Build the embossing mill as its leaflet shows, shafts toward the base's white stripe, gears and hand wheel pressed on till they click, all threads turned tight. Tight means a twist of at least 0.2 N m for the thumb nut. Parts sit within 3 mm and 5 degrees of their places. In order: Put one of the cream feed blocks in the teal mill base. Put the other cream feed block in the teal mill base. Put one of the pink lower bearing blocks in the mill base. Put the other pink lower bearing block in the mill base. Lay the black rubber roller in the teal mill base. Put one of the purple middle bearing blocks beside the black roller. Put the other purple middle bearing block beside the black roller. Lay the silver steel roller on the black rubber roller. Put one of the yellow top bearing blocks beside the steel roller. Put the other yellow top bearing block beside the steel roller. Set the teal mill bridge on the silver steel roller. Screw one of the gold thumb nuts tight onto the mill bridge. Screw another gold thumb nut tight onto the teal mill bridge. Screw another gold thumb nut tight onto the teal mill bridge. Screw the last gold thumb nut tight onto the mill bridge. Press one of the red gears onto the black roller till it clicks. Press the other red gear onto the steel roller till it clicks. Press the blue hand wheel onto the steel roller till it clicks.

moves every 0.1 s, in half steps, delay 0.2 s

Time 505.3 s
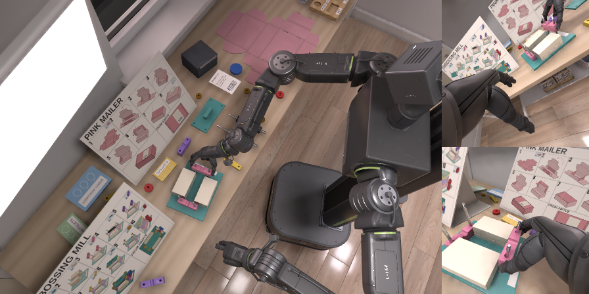C567 R489777344479586453408499539070t513499604i520583605m505583605r492536547l482535543e558722419 L517762270500600500593500464081t513510603i520412604m506411605r491466556l482467550e604710225

R503514501
R503514501
R503512501
R503510501
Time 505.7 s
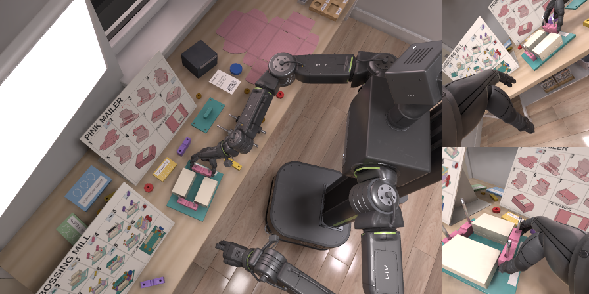C567 R489780344479586453408499539070t513500604i520583605m505583605r492536547l482535543e558724419 L517762270500600500593500464081t513510603i520412604m506411605r491466556l482467550e604710225

R503512501
R503512501
R504512500
R504512500
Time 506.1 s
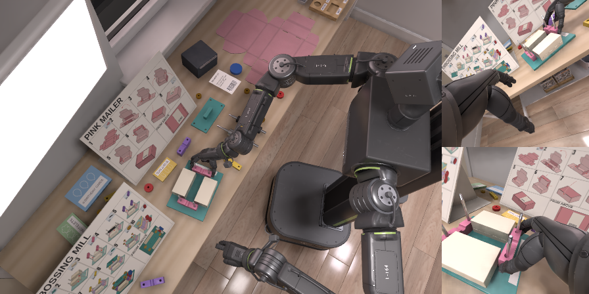C567 R489782344479586453408499539070t513500604i520583605m505583605r492536547l482535543e559725418 L517762270500600500593500464081t513510603i520412604m506411605r491466556l482467550e604710225

R503512501
R503512501
R503512501
R503512501e500502494
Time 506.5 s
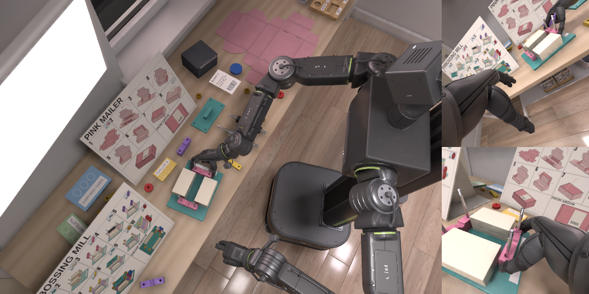C567 R489785344479586453408499539070t513500604i521583605m505583605r492536547l482535543e559727417 L517762270500600500593500464081t513510603i520412604m506411605r491466556l482467550e604710225

R503510501
hold
hold
hold
